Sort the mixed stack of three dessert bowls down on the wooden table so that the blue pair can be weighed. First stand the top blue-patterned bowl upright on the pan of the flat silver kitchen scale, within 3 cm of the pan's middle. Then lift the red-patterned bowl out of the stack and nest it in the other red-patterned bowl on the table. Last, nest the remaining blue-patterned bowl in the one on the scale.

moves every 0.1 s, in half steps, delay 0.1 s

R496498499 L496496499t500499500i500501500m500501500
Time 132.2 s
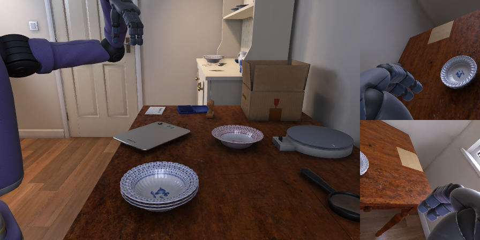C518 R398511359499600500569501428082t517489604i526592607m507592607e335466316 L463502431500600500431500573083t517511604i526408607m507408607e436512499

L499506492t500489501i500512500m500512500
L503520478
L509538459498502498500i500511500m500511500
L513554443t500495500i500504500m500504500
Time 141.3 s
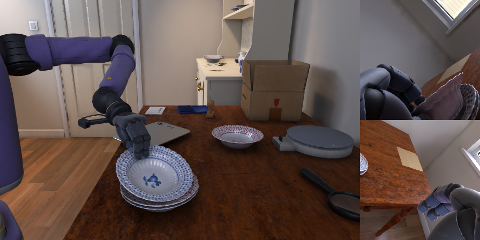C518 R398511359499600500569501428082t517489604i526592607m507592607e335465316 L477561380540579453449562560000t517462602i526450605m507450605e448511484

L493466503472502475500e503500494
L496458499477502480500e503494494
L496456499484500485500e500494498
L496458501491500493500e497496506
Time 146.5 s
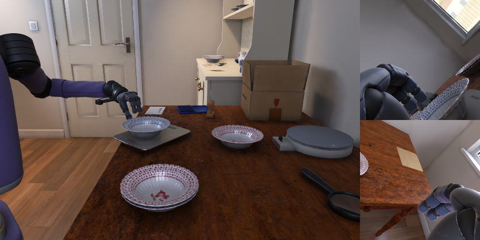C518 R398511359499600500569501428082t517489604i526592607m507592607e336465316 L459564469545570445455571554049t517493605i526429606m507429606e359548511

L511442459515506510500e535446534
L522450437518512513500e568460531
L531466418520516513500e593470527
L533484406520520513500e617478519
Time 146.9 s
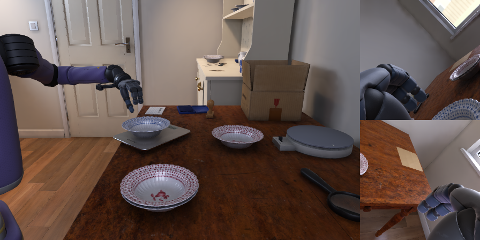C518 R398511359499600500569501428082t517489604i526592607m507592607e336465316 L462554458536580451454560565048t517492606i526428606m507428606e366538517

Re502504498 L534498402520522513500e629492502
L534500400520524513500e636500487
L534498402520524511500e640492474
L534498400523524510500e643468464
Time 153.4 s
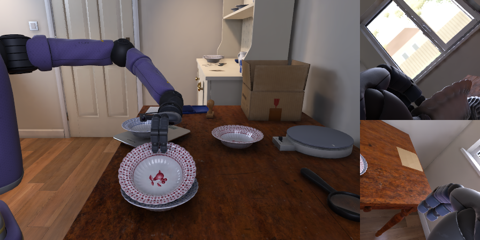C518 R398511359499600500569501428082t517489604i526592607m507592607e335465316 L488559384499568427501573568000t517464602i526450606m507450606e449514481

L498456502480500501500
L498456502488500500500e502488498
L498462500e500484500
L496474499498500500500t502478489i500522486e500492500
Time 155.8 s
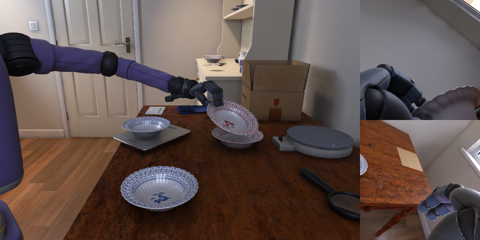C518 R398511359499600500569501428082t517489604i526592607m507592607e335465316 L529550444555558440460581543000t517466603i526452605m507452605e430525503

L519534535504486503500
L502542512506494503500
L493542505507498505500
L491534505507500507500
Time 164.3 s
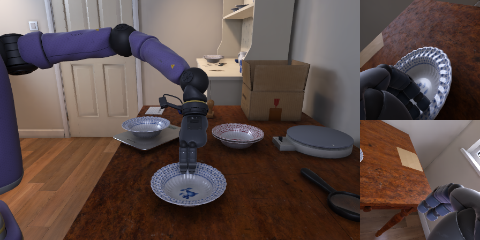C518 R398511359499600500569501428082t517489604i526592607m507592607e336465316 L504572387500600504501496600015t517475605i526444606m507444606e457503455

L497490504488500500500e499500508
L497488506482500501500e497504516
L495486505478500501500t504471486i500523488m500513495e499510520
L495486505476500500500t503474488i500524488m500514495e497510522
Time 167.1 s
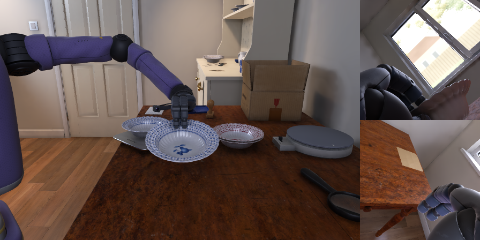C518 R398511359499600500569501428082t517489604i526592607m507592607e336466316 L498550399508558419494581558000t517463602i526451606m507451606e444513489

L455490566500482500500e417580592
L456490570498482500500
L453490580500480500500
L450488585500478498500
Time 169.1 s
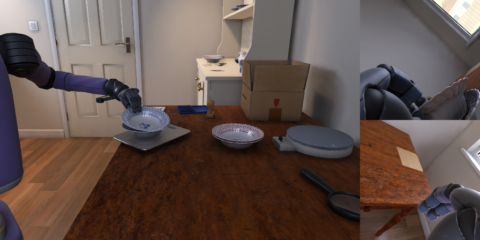C518 R398511359499600500569501428082t517489604i526592607m507592607e336465316 L461562464547568443457573552000t517464603i526451606m507451606e362540515

L496512501507500505500e502500500
Le506500501
hold
hold
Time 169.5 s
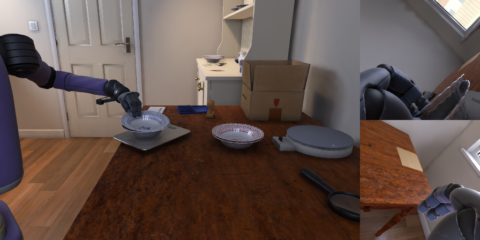C518 R398511359499600500569501428082t517489604i526592607m507592607e336466316 L461565464544571446454570555000t517465603i526452605m507452605e362540516

hold
hold
hold
L500498500
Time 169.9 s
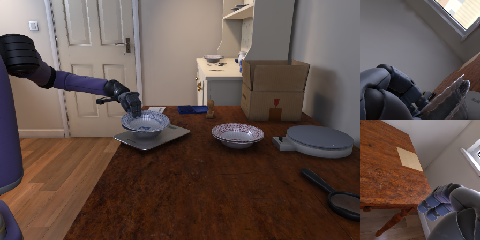C518 R398511359499600500569501428082t517489604i526592607m507592607e336466316 L461565464544571446454570555000t517465603i526452605m507452605e362540516

hold
L498496500
hold
hold
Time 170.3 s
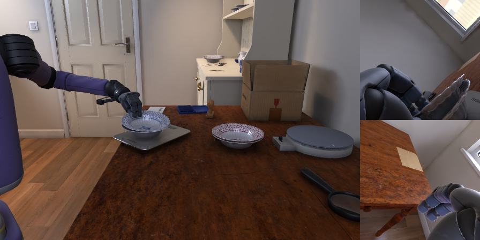C518 R398511359499600500569501428082t517489604i526592607m507592607e336466316 L461565464544571446454570555000t517465603i526452605m507452605e363540516

hold
L496496501t501486494i500514491m500508495
L495496503t500497499i500504498m500502499
L493492507t500502500i500498500m500498500
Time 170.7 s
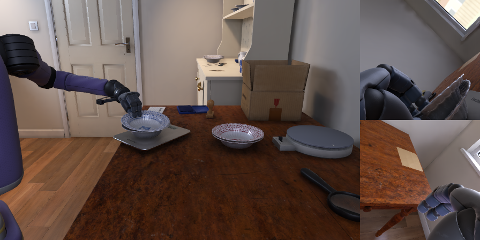C518 R398511359499600500569501428082t517489604i526592607m507592607e336466316 L461565464544571446454570555000t517465603i526452605m507452605e363540516

L490492511t500503500i500497500m500497500e493506495
L488494512t500506500i500493500m500493500e485514492
L486494514t500522501i500479500m500483500e485512492
L486494514t500532502i500468500m500471501e489510492
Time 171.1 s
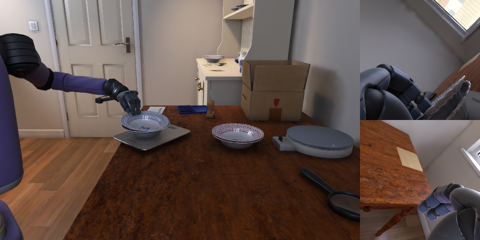C518 R398511359499600500569501428082t517489604i526592607m507592607e336465316 L459564467545571446454570555009t517470604i526446606m507446606e360541515

L486492514t500546497i500465500m500471502e487506494
L488482512t500527498i500476500m500477500e489506494
L490472513502500500500t500512498i500488500e490498498
L488456512507500505500e493480507
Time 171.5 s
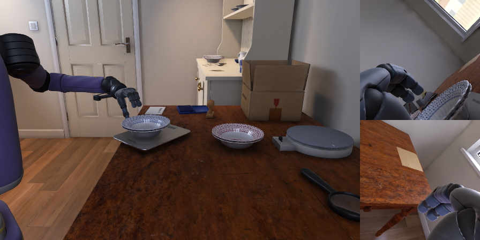C518 R398511359499600500569501428082t517489604i526592607m507592607e336465316 L457561470545572446454570555083t517512604i526410607m507410607e357542513

L486440512513500510500e496468512
L484428514516500513500i500499500m500499500e500460514
L483422518518500515500t500499500e504460515
L485430516516500513500e506466513
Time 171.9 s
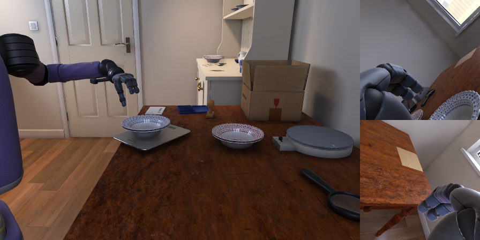C518 R398511359499600500569501428082t517489604i526592607m507592607e336465316 L454549473538580454449560562083t517512604i526408607m507408607e356536515

L490448511511498510500e509476509
L493470505505500505500e507490505
Le504498503
hold
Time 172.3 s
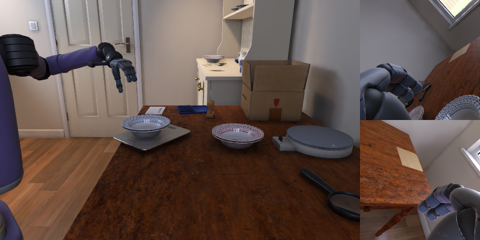C518 R398511359499600500569501428082t517489604i526592607m507592607e336465316 L452540475533585460446552566083t517511604i526408607m507408607e357531517

hold
hold
hold
hold
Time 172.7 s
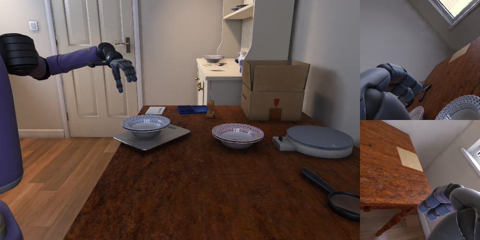C518 R398511359499600500569501428082t517489604i526592607m507592607e336465316 L452540475533585460446552566083t517511604i526408607m507408607e357531517

hold
hold
hold
hold
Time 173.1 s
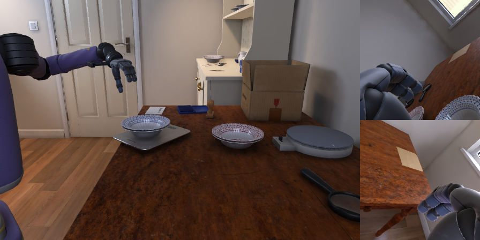C518 R398511359499600500569501428082t517489604i526592607m507592607e336465316 L452540475533585460446552566083t517511604i526408607m507408607e357531517

hold
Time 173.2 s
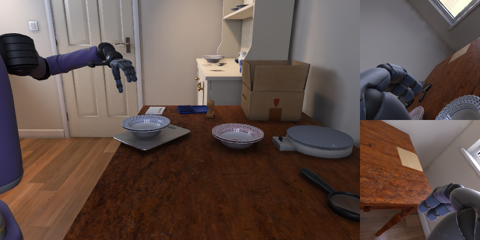C518 R398511359499600500569501428082t517489604i526592607m507592607e336465316 L452540475533585460446552566083t517511604i526408607m507408607e357531517

hold
hold
hold
hold
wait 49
done
